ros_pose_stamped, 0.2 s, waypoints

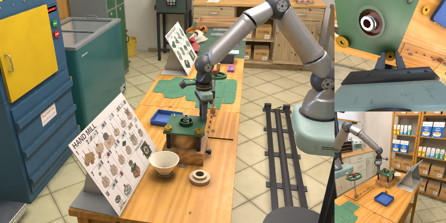R 533 176 163, 0 0 -100, 39 -92 0, 27. Base. Camera 382 1473 851, 20 -87 -46, -98 -22 -2
pose: {position: {x: 0.5329, y: 0.1758, z: 0.1629}, orientation: {x: 0.980, y: 0.200, z: 0.000, w: 0.001}}
gripper: {position: 0.0269}
base: {forward: 0.0000, left: 0.0000, turn_left: 0.000}

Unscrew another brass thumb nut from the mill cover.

pose: {position: {x: 0.5333, y: 0.1755, z: 0.1620}, orientation: {x: 0.792, y: 0.610, z: 0.000, w: 0.001}}
gripper: {position: 0.0000}
base: {forward: 0.0000, left: -0.0004, turn_left: 0.000}
